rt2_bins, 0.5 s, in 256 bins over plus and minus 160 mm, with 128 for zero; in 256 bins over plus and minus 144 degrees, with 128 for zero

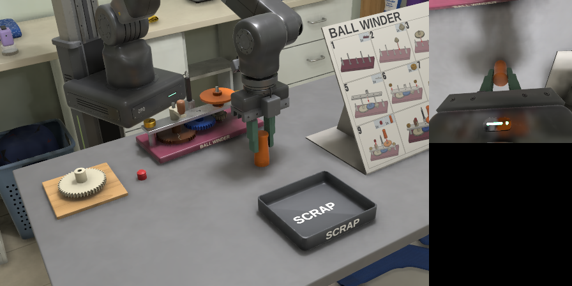R 667 -177 50, 0 0 -100, 31 95 0, 28. Camera 1176 -895 543, -58 65 -48, 77 63 -7

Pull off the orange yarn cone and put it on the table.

0 128 128 126 128 128 128 158
